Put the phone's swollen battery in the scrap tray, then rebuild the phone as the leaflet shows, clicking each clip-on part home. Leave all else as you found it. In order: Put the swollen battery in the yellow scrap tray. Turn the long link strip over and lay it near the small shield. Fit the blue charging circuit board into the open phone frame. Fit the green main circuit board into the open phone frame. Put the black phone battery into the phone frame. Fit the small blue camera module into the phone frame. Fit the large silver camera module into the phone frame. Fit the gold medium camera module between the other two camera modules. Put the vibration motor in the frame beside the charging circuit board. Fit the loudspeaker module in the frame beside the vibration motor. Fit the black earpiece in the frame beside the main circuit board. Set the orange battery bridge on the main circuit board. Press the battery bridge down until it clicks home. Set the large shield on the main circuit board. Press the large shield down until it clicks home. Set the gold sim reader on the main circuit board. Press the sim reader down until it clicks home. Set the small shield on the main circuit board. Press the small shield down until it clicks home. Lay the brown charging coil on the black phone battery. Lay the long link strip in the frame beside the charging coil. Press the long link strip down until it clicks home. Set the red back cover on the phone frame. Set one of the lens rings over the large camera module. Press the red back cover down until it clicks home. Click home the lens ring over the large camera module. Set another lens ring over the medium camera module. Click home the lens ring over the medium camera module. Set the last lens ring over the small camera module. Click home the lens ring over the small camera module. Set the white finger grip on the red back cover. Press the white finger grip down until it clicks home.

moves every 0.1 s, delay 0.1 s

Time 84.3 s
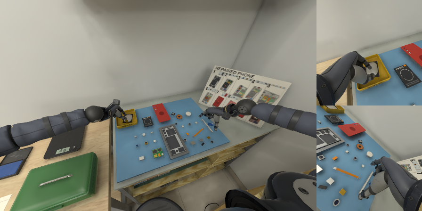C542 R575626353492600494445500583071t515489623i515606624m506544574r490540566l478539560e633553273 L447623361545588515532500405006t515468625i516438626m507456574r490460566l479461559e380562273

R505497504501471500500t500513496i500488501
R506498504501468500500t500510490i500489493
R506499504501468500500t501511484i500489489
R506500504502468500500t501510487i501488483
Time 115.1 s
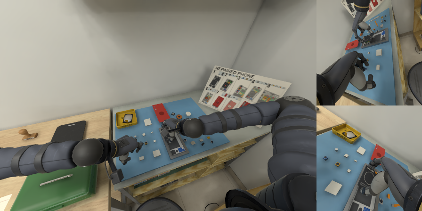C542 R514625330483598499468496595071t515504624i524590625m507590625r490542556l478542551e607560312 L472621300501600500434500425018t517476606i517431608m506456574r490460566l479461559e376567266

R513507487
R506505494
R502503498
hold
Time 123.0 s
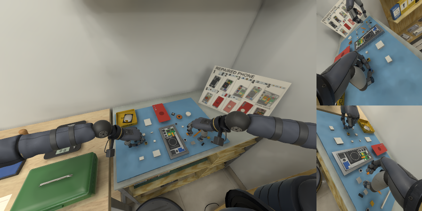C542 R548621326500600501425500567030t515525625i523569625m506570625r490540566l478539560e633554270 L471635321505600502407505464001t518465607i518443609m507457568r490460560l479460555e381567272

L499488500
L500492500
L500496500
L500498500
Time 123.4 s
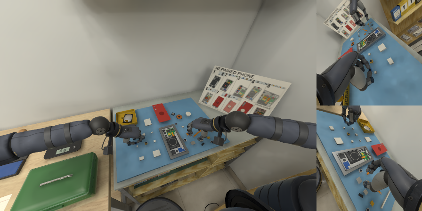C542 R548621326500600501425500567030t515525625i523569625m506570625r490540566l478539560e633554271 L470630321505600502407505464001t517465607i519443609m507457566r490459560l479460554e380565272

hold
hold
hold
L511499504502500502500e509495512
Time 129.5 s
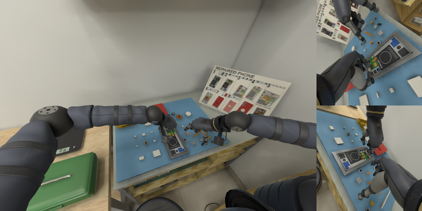C542 R548621326500600500426500567071t515488623i515605624m506544575r490540566l478539560e633554270 L510628338480596518408488462004t517467607i518439608m506457574r490459566l479461559e422561301

R488502515501518501500t500513501i500486497 L465478492495502494500
R482511517501525501500t500510498i500490487 L448481486492502492500
R482518514502527501500t500509493i501489485 L440487484491502491500
R486521510502525500500t500511486i501490488e479504542 L442494485492502492500e445502464
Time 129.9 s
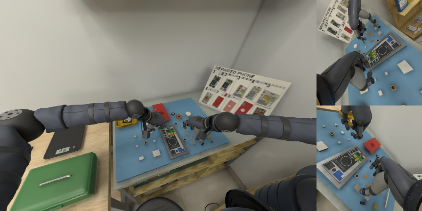C542 R542623333499600501448498586045t515503624i515583617m506544574r490540566l478539560e630554281 L494619334489599510406493465004t517467607i518439608m506457574r490459566l479461559e406558295

R491520499502521500500t501511484i501490494e482505533 L453500487493502493500e459505468
R496516488502516501500t501512488i501491499 L465503490495502495500e471506474
R500511485501511501500t501512494i501488499 L478505493496501497500
R501506493501507500500t501510498i501495500 L488505496
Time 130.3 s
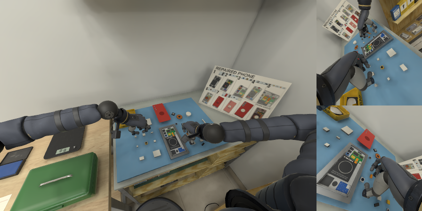C542 R539631332499600504472496596027t516516608i517571608m506544574r490540566l478539560e623557294 L477619329499600502405500468004t517467607i518439608m506457574r490459566l479461559e387560280

R500503499t501510500i500495500 L494503499
Rt501507500i500498500 L497502500499500500500
R500500500t500502500
Rt500496499i501496499m500500499r500500499l501500499
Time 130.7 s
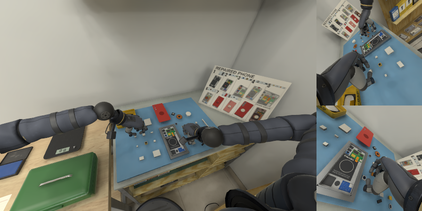C542 R539632330499600505478495598010t517529607i518564608m506544574r490540566l478539560e622558296 L473621327500600500405500468004t517467607i518439608m506457574r490459566l479461559e385561278

Rt500499500i500499500m500500501r499500500
Rt500501499i500498499m500499500
Rt501506498i501496498m500500498r500500498l500500498
Rt500501500i500500499m500501500r501500500l500500501
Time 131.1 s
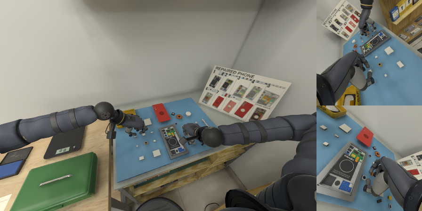C542 R539632330499600505478495597009t517528606i518562607m506543574r490540566l479539559e622558296 L473621327500600500405500468004t517467607i518439608m506457574r490459566l479461559e385561278

Rt500503499i500498499m500500499r500500499l500500499
Rt500500501i499503501m500500502r500500501l500500501
Rm500500501
hold
Ri500501501
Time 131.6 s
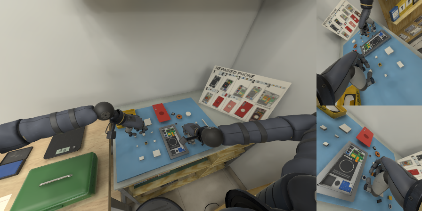C542 R539632330499600505478495597007t518531606i518563607m506544574r490540566l479539559e622558296 L473621327500600500405500468004t517467607i518439608m506457574r490459566l479461559e385561278

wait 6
R500507500
R500514501500499500500
R500516501
R500514501
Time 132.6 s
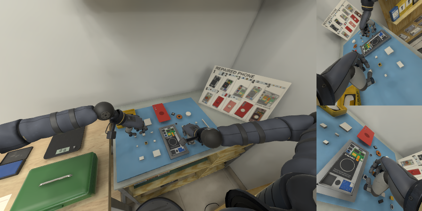C542 R539635330499600505478495597007t518531606i518563608m506544574r490540566l479539559e621560297 L473621328500600500405500468004t517467607i518439608m506457574r490459566l479461559e385561278

R499510500
R500506500
hold
R500501500
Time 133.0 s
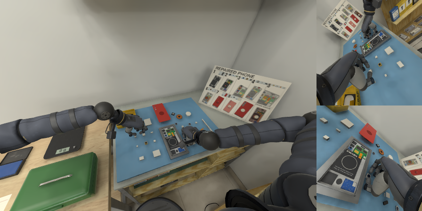C542 R539640331499600505477495597007t518531606i518563608m506544574r490540566l479539559e620561298 L473621327500600500405500468004t517467607i518439608m506457574r490459566l479461559e385561278

Rt500504501i500496500
R500500500i500495500
Rt500504500i500495500
Rt500499499i500499499
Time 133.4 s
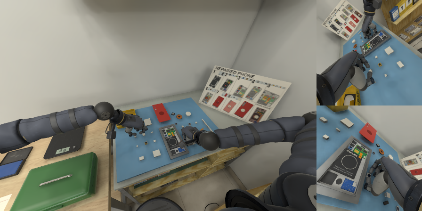C542 R539640331499600505477495597004t518533607i518561608m506544574r490540566l479539559e620562298 L473621327500600500405500468004t517467607i518439608m506457574r490459566l479461559e385561278

Rt500501498i500497498m500500499r500500499l500500499
Ri501497498m500500497r500500497l500500497
Rt500503499l501500497
Rm500500497r500500497
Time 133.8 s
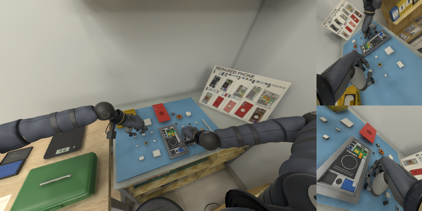C542 R539640331499600505477495597004t518533606i518560608m506544572r490540564l478539558e620561298 L473621327500600500405500468004t517467607i518439608m506457574r490459566l479461559e385561278

Ri500497499m500500497r500500497l501501498
R500497500m500500497l500501498
R500493500m500500497r500501498
R500489499
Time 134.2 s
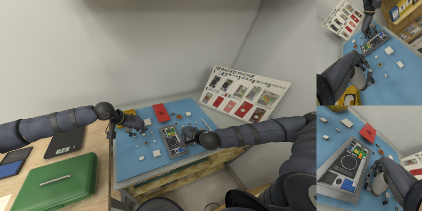C542 R539639331499600505477495597004t517533606i518560608m506544569r490540561l479540555e620561298 L473621327500600500405500468004t517467607i518439608m506457574r490459566l479461559e385561278

R500486499
R500486499m500500499r499501498l500500499
R500488499
R500492500
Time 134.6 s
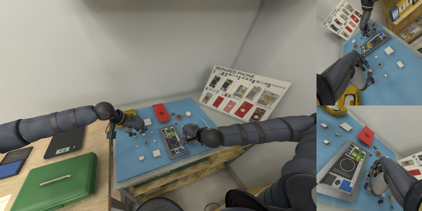C542 R539634330499600505477495597004t517533606i518560608m506544567r490541559l479540554e622560296 L473621328500600500405500468004t517467607i518439608m506457574r490459566l479461559e385561278

R500495500
R500498500e500496501
hold
hold
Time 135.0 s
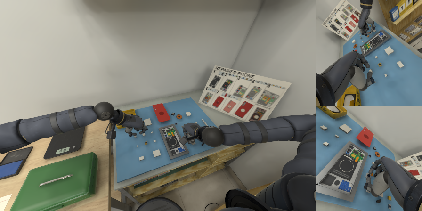C542 R539632330499600505477495597004t517533606i518560608m506544567r490542559l478540554e622559295 L473621327500600500405500468004t517467607i518439608m506457574r490459566l479461559e385561278

hold
R495497507501492499500
R490494512502484498500
R485493509502476498500
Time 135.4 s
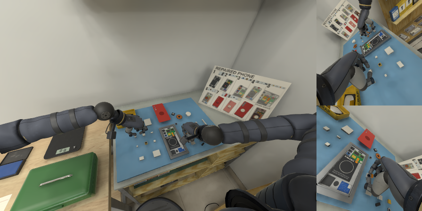C542 R538631332500600506470495595004t517533606i518560608m506544567r490542559l478540554e622558296 L473621328500600500405500468004t517467607i518439608m506457574r490459566l479461559e385561278

R481494502503470498500
R479496503504467498500
R479497507505467499500e495491508
R478498509505467500500e492488513
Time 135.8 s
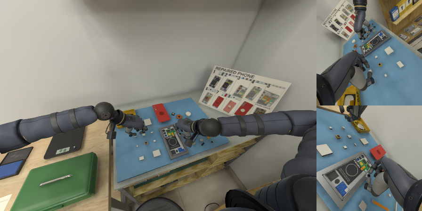C542 R531629334500600509436493577004t517533606i518560608m506544567r490542559l478540554e622556296 L473621328500600500405500468004t517467607i518439608m506457574r490459566l479461559e385561278

R478500509505467500500
R479501509505467500500e485486518 L500500500
R480500509504469501500e478480523
R485500508503476501500
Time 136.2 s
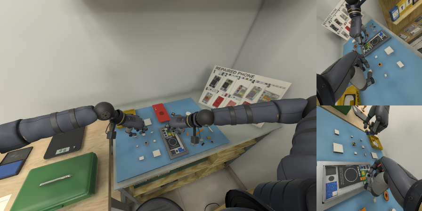C542 R520629339493599516406489531004t517533606i518560608m506544567r490542559l478540554e616550303 L473621327500600500405500468004t517467607i518439608m506457574r490459566l479461559e385561278

R490500506503483501500e478476518
R493501505503487501500e485487512
R493501504502488501500
R492502503501487501500
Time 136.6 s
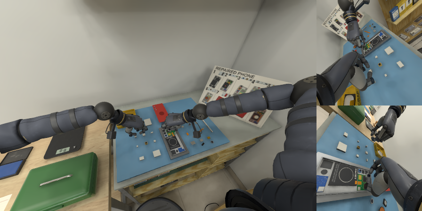C542 R516629342488598518401487506004t517533606i518560608m506544567r490542559l478540554e608541311 L473621327500600500405500468004t517467607i518439608m506457574r490459566l479461559e385561278

R490503504502482501500
R487504507503477502500
R487504506503478502500
R489504504502482502500
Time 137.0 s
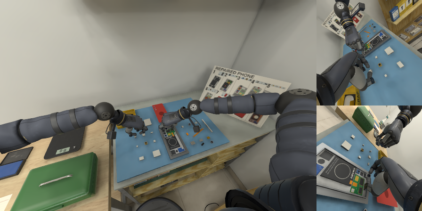C542 R510631344481597516404485478004t517533606i518560608m506544567r490542559l478540554e607553313 L473621327500600500405500468004t517467607i518439608m506457574r490459566l479461559e385561278

R493503503501488502500
R497502502501494501500
R499501500
R500501500500499500500
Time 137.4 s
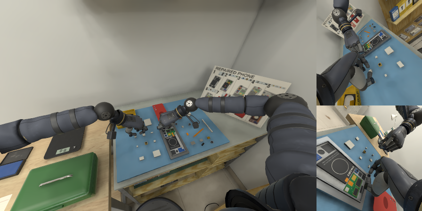C542 R508632345477596515408484463004t517533606i518560608m506544567r490542559l478540554e604559315 L473621327500600500405500468004t517467607i518439608m506457574r490459566l479461559e385561278

hold
R500500500
hold
R500503500500502500500e499498501
R500508500499504501500e499499501
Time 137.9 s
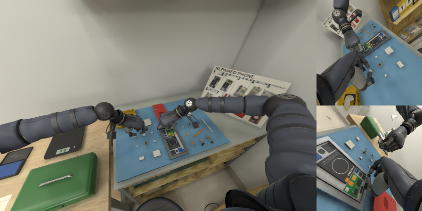C542 R508632345477596514409484463004t517533606i518560608m506544567r490542559l478540554e603559315 L473621327500600500405500468004t517467607i518439608m506457574r490459566l479461559e385561278

R499510500499504501500e500502500
R500509500e499506500
R500506500
R500503500
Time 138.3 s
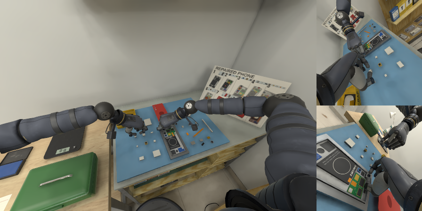C542 R507636345477596514407483467004t517533606i518560608m506544567r490542559l478540554e603560315 L473621327500600500405500468004t517467607i518439608m506457574r490459566l479461559e385561278

R500502499
R501501499
R502501498
Rt501503499
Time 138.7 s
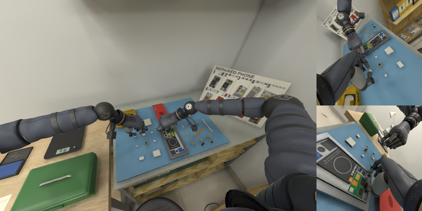C542 R507637345477596514407482467004t517533606i518560608m506544567r490542559l478540554e603561315 L473621328500600500405500468004t517467607i518439608m506457574r490459566l479461559e385561278

R501501499t500501499i500499499
R501501499t500499500i500501500
Rt500498500i500502500
hold
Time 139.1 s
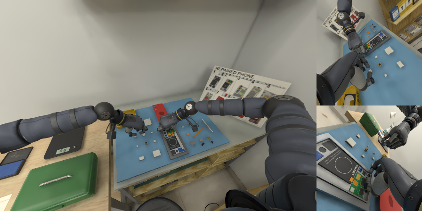C542 R508637345477596514407482467004t517533606i518560607m506544567r490542559l478540554e604561315 L473621327500600500405500468004t517467607i518439608m506457574r490459566l479461559e385561278

R501499500
R500496500
R499490501
R499485503i500501500m500500503r500499503l500500502
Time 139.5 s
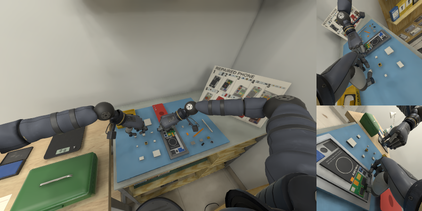C542 R508637345477596514407483467007t517531606i518561608m506544567r490542559l478540554e604560315 L473621327500600500405500468004t517467607i518439608m506457574r490459566l479461559e385561278

R499484504m500500505r501498503
R498485505m500500506r501498504
R498489505r500499503l500500502
R498493504m500500503
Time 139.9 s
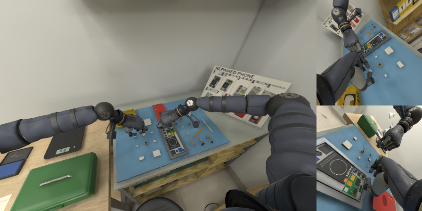C542 R508630346477596514407483467007t517531606i518562608m506544571r490540562l478540555e604558315 L473621327500600500405500468004t517467607i518439608m506457574r490459566l479461559e385561278

Rr500501503l501499504
Rr500500502
Rr500500502
Rr500500501
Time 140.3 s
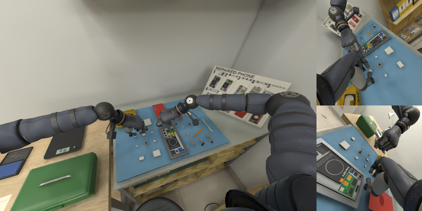C542 R507628347477596514407483467007t517531606i518563608m506543574r490540565l478540558e604557315 L473621327500600500405500468004t517467607i518439608m506457574r490459566l479461559e385561278

R500499500 Lt500501500i500499500
R505492505499504498500e501489500 L506498498500500499500
R511482512497510496500 L513496495i500499500
R522478525495516494500 L518504494501501498500
R533481536493520492500 L519517494501501497500
